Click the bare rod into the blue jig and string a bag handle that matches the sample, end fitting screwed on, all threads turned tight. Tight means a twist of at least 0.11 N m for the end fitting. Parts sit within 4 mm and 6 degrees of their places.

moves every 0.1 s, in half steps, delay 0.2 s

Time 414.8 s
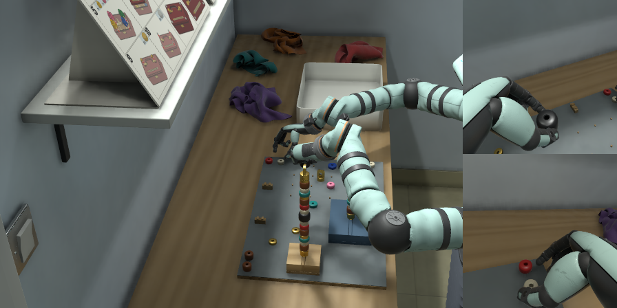C532 R521779690455582464437500578025t513514604i513564605m505537562e625748719 L534742624508582556599498489013t513479604i513445605m505463556e570722525

L553412459500518500500m500499498
L564422463500522502500
L578436471500528502500
L584454480502530502500
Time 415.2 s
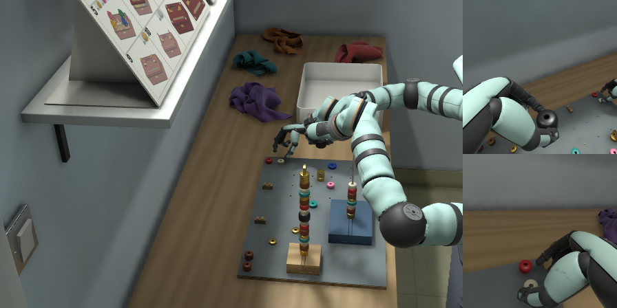C532 R521779690455582464437500578025t513514604i513564605m505537562e625748719 L544722615513582555598498480013t513479604i513445605m505463554e574712516

L565484490502526502500
L542508496500522500500
L520510498
L506502499
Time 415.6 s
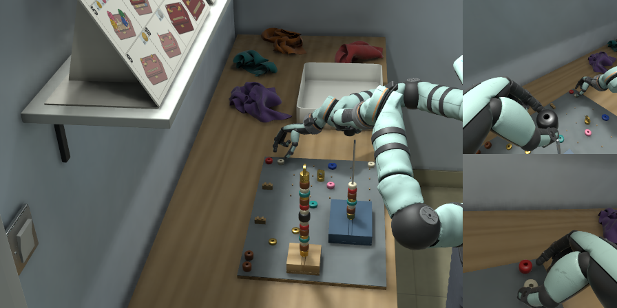C532 R521779690455582464437500578025t513514604i513564605m505537562e625748719 L561714611523582553592500460013t513479604i513445605m505462553e578709510

hold
hold
hold
L502498500
L502500500
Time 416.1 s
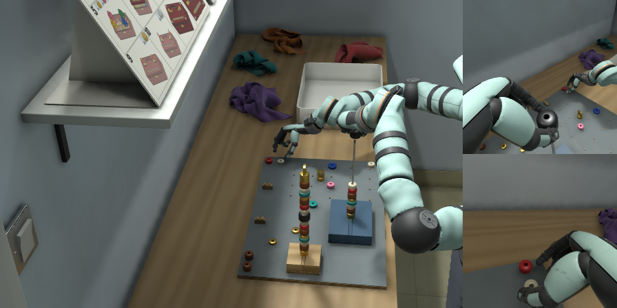C532 R521779690455582464437500578025t513514604i513564605m505537562e624748719 L562715610525582551590500457013t513479604i513445605m505462553e578710509

hold
hold
hold
L502506500
L500516500
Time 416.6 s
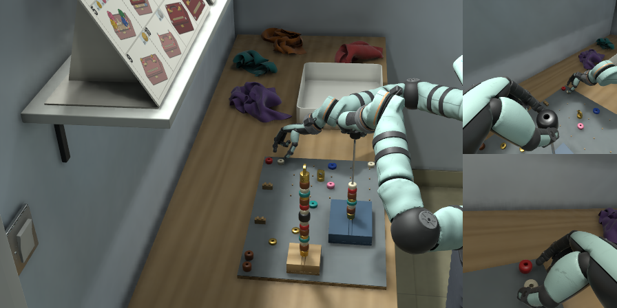C532 R521779690455582464437500578025t513514604i513564605m505537562e625748719 L562716611525582551590500457013t513479604i513445605m505462553e577710509

L502518500
L502518498
L502518498
L504518499
